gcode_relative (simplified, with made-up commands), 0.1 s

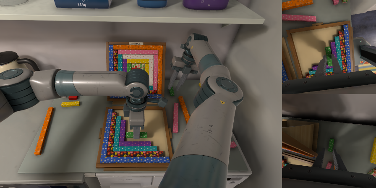R 777 -438 917, -1 23 -97, 1 -97 -23, 33. L 494 -243 920, -1 0 -100, -100 -1 1, 21. Base. Camera 129 -243 1492, 72 -2 -70, -1 -100 2

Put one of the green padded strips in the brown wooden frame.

T1 G91 G1 X0.2 Y-0.8 Z-7.7
T2 G91 G1 X0.8 Y0.7 Z-7.2 A0.0 B0.0 C0.0 S9.7
